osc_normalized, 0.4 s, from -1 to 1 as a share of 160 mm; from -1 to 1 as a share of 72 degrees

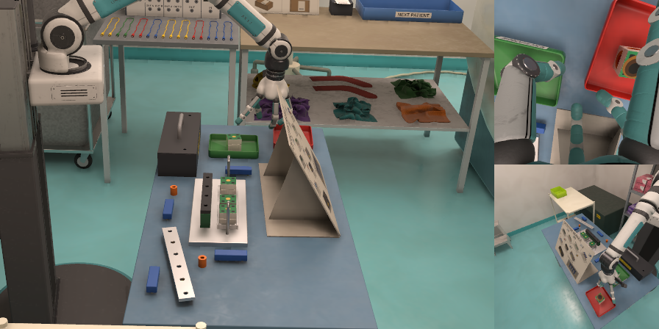R 685 36 916, -6 8 -100, 62 -78 -10, 58, tips 0 -37 147, 112 -36 130, 22 30 146, -22 30 146, -110 -36 132. Base. Camera 204 -1991 1802, 18 87 -45, 98 -18 4

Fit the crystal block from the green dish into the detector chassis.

[-0.510, -0.097, -0.013, 0.017, 0.034, 0.518, 0.26, 0.000, 0.000, 0.000, 0.007, -0.003, -0.008, 0.000, 0.000, 0.000, 0.000, 0.000, 0.000, -0.006, -0.003, -0.008, 0.000, 0.000, 0.000]
